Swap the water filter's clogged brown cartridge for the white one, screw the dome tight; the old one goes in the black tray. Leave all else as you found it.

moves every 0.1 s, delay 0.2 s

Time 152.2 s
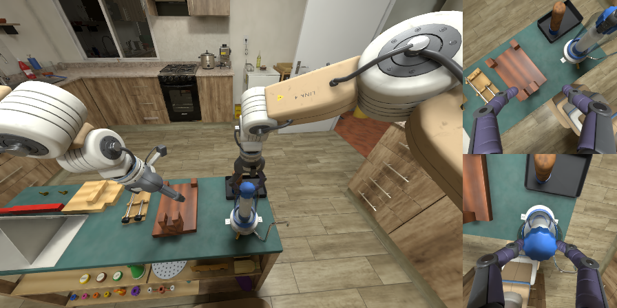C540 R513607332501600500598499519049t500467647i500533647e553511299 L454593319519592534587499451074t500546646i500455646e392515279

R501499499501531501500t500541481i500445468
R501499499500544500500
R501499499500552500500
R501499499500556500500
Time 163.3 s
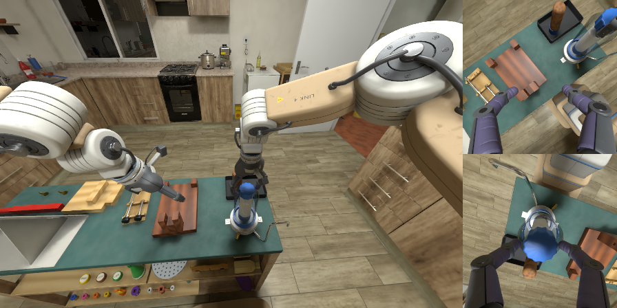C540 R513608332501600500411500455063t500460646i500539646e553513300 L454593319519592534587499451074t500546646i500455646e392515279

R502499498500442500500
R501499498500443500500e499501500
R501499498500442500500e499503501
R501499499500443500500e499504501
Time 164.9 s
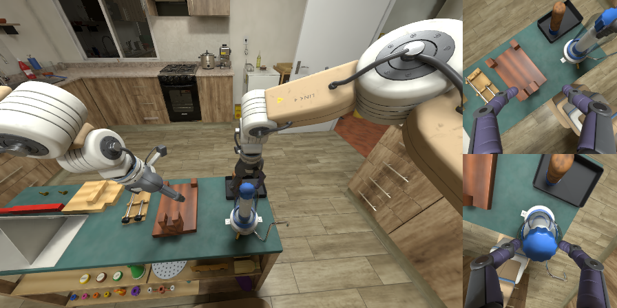C540 R513608332500600500589499546063t500460646i500539646e553512300 L454593319519592534587499451074t500546646i500455646e392515279

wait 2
Rt500505500i500495500
R501499499500501500500
R501499499500502500500t500505500i500495500
Rt500505500i500495500
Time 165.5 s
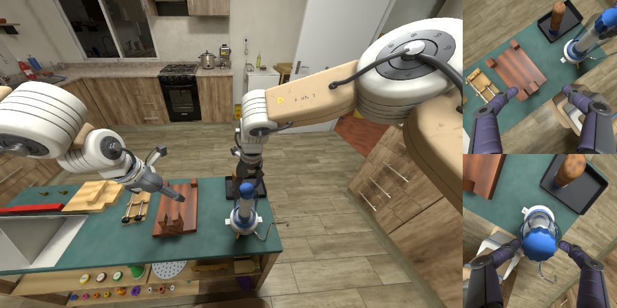C540 R513608332500600500582499557062t500461646i500539647e553512300 L454594319519592534587499451074t500546646i500455646e392515279

R501498498500502500500i500495500
Rt500499500i500495500
R501499499500502500500i500495500
R501499499500504501500t500515497i500479495
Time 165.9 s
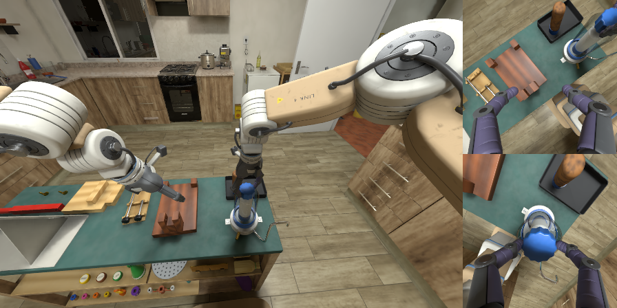C540 R513608332501600500584499555050t500466646i500533647e553512300 L454594319519592534587499451074t500546646i500455646e392515279

R501499498500517501500t500531490i500459482
R501499498500532500500t500541482i500446468
R501499498500546500500
R501498499500554500500t500540482i500445467
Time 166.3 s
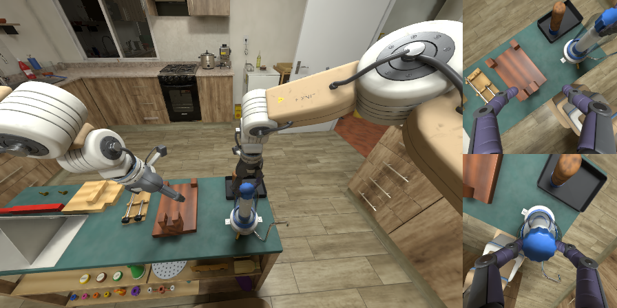C540 R513608332500600500589500546046t500467646i500530647e554513300 L454594319519592534587499451074t500546646i500455646e392515279

R501498499500556500500
R501498499500558500500
R501499499500558500500
R501499499500558500500
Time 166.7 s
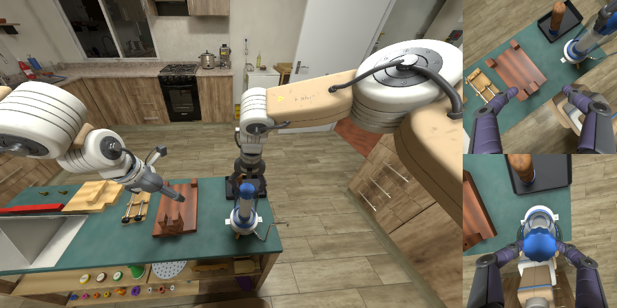C540 R513608332500600500597500477045t500469645i500530646e556517302 L454594319519592534587499451074t500546646i500455646e392515279

R501498499501557500500e499504501
R501498499501557500500e498499499
R501498499500557500500e498499499
R501498499500558500500e498501500
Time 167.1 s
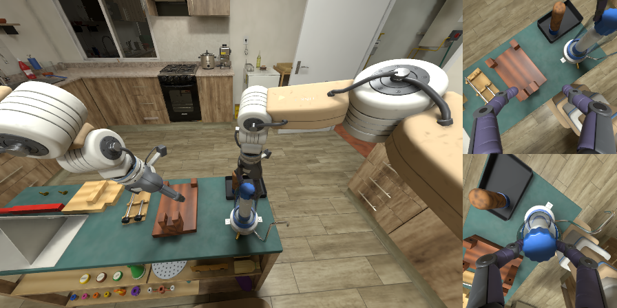C540 R513608332500600500549500413045t500469645i500530646e557521304 L454593319519592534587499451074t500546646i500455646e392515279

R502499499500557500500e498500500
R502499499500557500500
R502498499500558500500e498501500
R502498499501557500500e497501500
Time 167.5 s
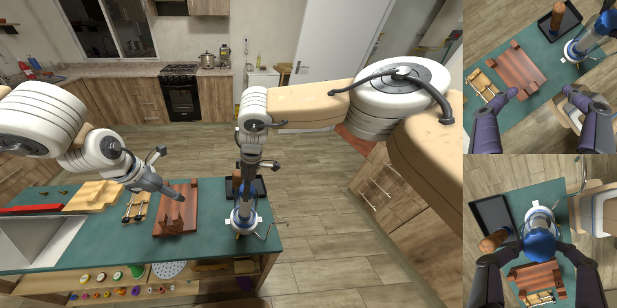C540 R513609332500600500470500404045t500469645i500530646e557521304 L454593319519592534587499451074t500546646i500455646e392515279

R502498499501558500500e497501500
R502498499500557500500e497501500
R502499499500557500500e497498499
R502499499500556500500
